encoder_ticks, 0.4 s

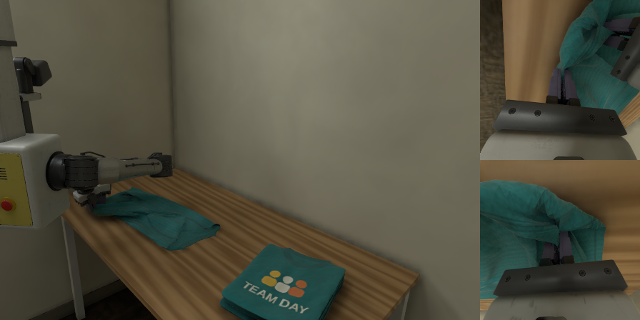R joints 77 31 -95 111 79 -81 -62, 439 -78 22, -5 5 -100, 60 80 1, 5. L joints 86 -2 -105 118 64 -90 -2, 326 -92 52, 31 3 -95, 78 -58 24, 4. Torso joints 213. Base. Camera -953 -799 690, 96 4 -29, 5 -100 3
2925,2398,963,3306,2943,1130,1338,5,3021,2026,852,3388,2778,1022,2023,4,213,0,0,2048

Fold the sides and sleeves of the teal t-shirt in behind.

2941,2385,966,3277,2987,1127,1319,5,3025,2025,854,3387,2769,1016,2041,5,214,0,0,2048
